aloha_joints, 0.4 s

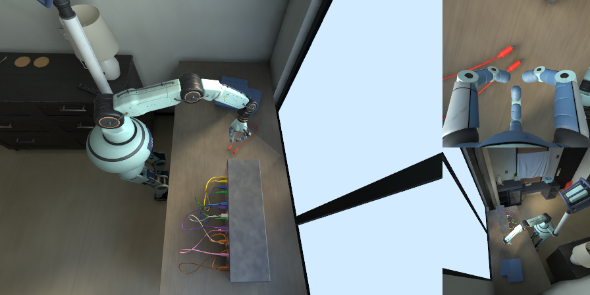R joints -2 69 55 -21 73 -153, 577 -71 69, -31 -35 -88, -93 31 20, 23, tips 0 -19 132, 17 10 132, -17 10 133. Torso joints 315. Base. Camera 323 -648 1208, 13 43 -89, 98 -20 5
[-0.027, 1.198, 0.957, -0.370, 1.274, -2.665, 0.16, 0.000, -0.019, 0.132, 0.017, 0.010, 0.132, -0.017, 0.010, 0.133, 0.315, 0.000, 0.000, 0.000]

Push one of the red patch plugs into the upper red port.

[-0.022, 1.307, 0.828, -0.331, 1.315, -2.687, 0.17, 0.000, -0.020, 0.133, 0.017, 0.011, 0.132, -0.017, 0.010, 0.133, 0.315, 0.000, 0.000, 0.000]
